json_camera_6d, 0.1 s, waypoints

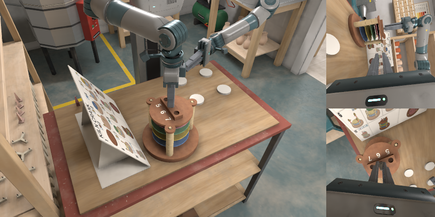R 28 -24 862, 1 71 70, 7 -70 71, 13. L 108 -190 1095, -63 59 -51, -4 -68 -73, 14. Base. Camera 1640, -1 -71 -70
{"right": {"position": [0.028, -0.024, 0.862], "rotation": [-0.998, -0.041, 0.051, 0.065, -0.700, 0.711], "gripper": 0.013}, "left": {"position": [0.108, -0.190, 1.095], "rotation": [0.774, 0.442, -0.454, -0.043, -0.678, -0.734], "gripper": 0.014}, "base": [0.000, 0.000, 0.000]}

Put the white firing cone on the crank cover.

{"right": {"position": [0.028, -0.018, 0.867], "rotation": [-0.998, -0.035, 0.046, 0.057, -0.704, 0.708], "gripper": 0.000}, "left": {"position": [0.109, -0.191, 1.095], "rotation": [0.773, 0.441, -0.456, -0.035, -0.688, -0.724], "gripper": 0.014}, "base": [0.000, 0.000, 0.000]}
